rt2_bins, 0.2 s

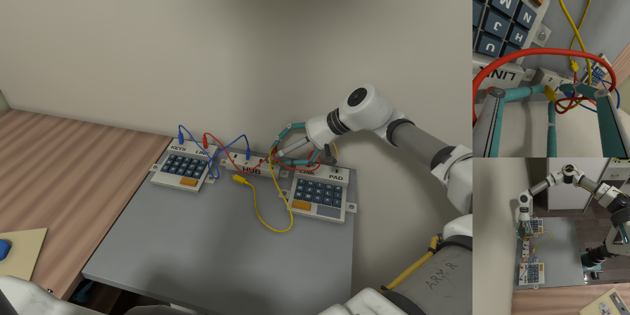R 671 -98 53, 8 67 -74, -1 74 67, 33, tips 0 -22 199, 20 13 200, -20 13 200. Base. Camera -21 -202 673, 71 22 -67, 28 -96 -2

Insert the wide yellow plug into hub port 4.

0 127 128 130 128 128 128 199 128 127 128 128 128 128 129 126 128 128 128 128
